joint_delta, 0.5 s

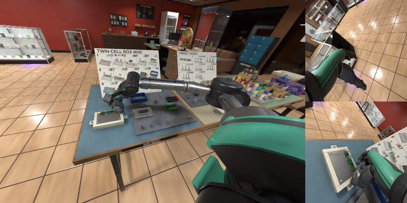R joints 89 64 -83 115 60 -59 40, 537 -194 37, 5 -2 -100, 95 30 4, 16, tips 17 25 106, 17 69 108, 6 44 74, -10 41 66, -21 39 60. L joints 109 67 -60 106 69 -112 58, 477 359 298, 0 0 -100, -85 -53 0, 96, tips 15 12 123, 21 -106 124, 4 -106 125, -13 -107 122, -28 -104 102. Torso joints 231. Base. Head -40 30. Camera 131 -59 397, 58 -56 -59, -64 -76 9

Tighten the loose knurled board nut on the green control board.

R493478502522419414664492t501505500i500493500m499500500r500500500l500500500
